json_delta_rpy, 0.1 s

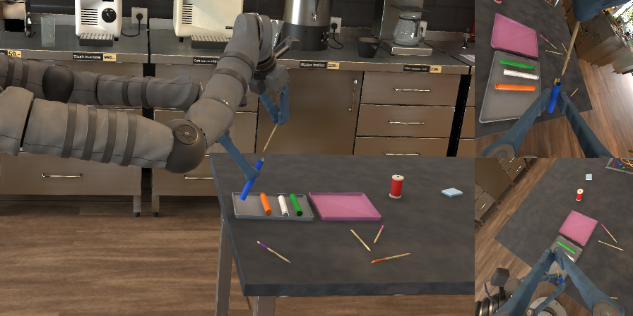R 760 -214 241, 53 15 -83, 19 -98 -6, 2. L 684 -216 112, 26 -75 -62, -66 -60 46, 14. Camera -271 -1370 699, 58 74 -35, 80 -60 7

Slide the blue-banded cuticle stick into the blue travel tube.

{"right": {"position": {"x": -0.7, "y": -0.3, "z": -1.6}, "rotation": {"roll": 0.1, "pitch": -0.3, "yaw": 0.0}, "grip": 0.00}, "left": {"grip": 0.00}}
